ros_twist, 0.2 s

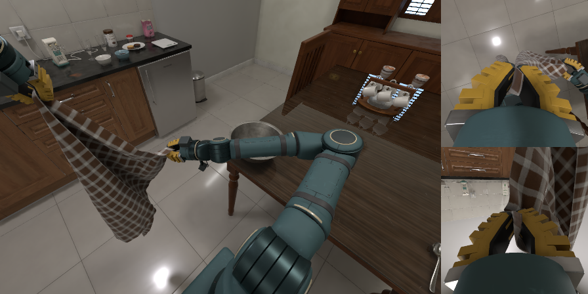R 524 -259 1006, 84 46 -28, -51 85 -14, 0. L 601 -38 1291, 38 -19 -91, -43 -90 1, 0. Head -45 46. Camera 67 -57 1504, 49 -49 -72, -71 -71 0

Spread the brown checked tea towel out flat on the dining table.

right_twist: {linear: {x: -0.163, y: -0.148, z: 0.041}, angular: {x: 0.20, y: -0.24, z: -0.02}}
right_gripper: {position: 0.000}
left_twist: {linear: {x: -0.053, y: -0.106, z: -0.064}, angular: {x: -0.04, y: -0.12, z: -0.23}}
left_gripper: {position: 0.000}
head: {pan: 0.00, tilt: 0.00}
